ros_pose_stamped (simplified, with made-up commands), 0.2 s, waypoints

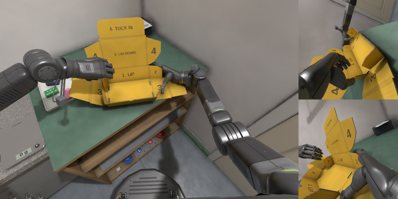R 555 -41 868, -36 89 -28, 88 42 21, 96, tips 15 -36 106, 21 130 107, 4 130 108, -13 131 104, -31 125 83. L 504 167 949, 58 3 -82, -13 99 -5, 39, tips 15 -19 124, 22 -75 126, 4 -72 125, -13 -74 122, -27 -75 110. Base. Head -2 52. Camera 89 -16 1364, 58 -1 -82, -4 -100 -1
right_pose: {position: {x: 0.5550, y: -0.0415, z: 0.8682}, orientation: {x: -0.373, y: -0.708, z: -0.388, w: 0.457}}
right_gripper: {position: 0.0960}
right_thumb: {thumb_x: 0.0150, thumb_y: -0.0361, thumb_z: 0.1059}
right_index: {index_x: 0.0207, index_y: 0.1297, index_z: 0.1070}
right_middle: {middle_x: 0.0039, middle_y: 0.1301, middle_z: 0.1078}
right_ring: {ring_x: -0.0126, ring_y: 0.1310, ring_z: 0.1045}
right_little: {little_x: -0.0307, little_y: 0.1254, little_z: 0.0830}
left_pose: {position: {x: 0.5038, y: 0.1665, z: 0.9491}, orientation: {x: -0.069, y: 0.950, z: -0.007, w: 0.304}}
left_gripper: {position: 0.0390}
left_thumb: {thumb_x: 0.0153, thumb_y: -0.0191, thumb_z: 0.1244}
left_index: {index_x: 0.0216, index_y: -0.0746, index_z: 0.1257}
left_middle: {middle_x: 0.0043, middle_y: -0.0715, middle_z: 0.1252}
left_ring: {ring_x: -0.0130, ring_y: -0.0738, ring_z: 0.1218}
left_little: {little_x: -0.0272, little_y: -0.0751, little_z: 0.1097}
base: {forward: 0.0000, left: 0.0000, turn_left: 0.000}
head: {pan: -0.036, tilt: 0.909}

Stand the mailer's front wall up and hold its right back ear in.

right_pose: {position: {x: 0.5515, y: -0.0389, z: 0.8605}, orientation: {x: -0.372, y: -0.701, z: -0.386, w: 0.470}}
right_thumb: {thumb_x: 0.0151, thumb_y: -0.0361, thumb_z: 0.1059}
right_index: {index_x: 0.0209, index_y: 0.1293, index_z: 0.1068}
right_ring: {ring_x: -0.0128, ring_y: 0.1311, ring_z: 0.1049}
right_little: {little_x: -0.0305, little_y: 0.1256, little_z: 0.0830}
left_pose: {position: {x: 0.4811, y: 0.1575, z: 0.9617}, orientation: {x: -0.157, y: 0.958, z: -0.062, w: 0.231}}
left_gripper: {position: 0.0624}
left_thumb: {thumb_x: 0.0153, thumb_y: -0.0081, thumb_z: 0.1244}
left_index: {index_x: 0.0216, index_y: -0.0856, index_z: 0.1257}
left_middle: {middle_x: 0.0043, middle_y: -0.0855, middle_z: 0.1252}
left_ring: {ring_x: -0.0130, ring_y: -0.0858, ring_z: 0.1218}
left_little: {little_x: -0.0272, little_y: -0.0861, little_z: 0.1097}
base: {forward: 0.0000, left: -0.0001, turn_left: 0.000}
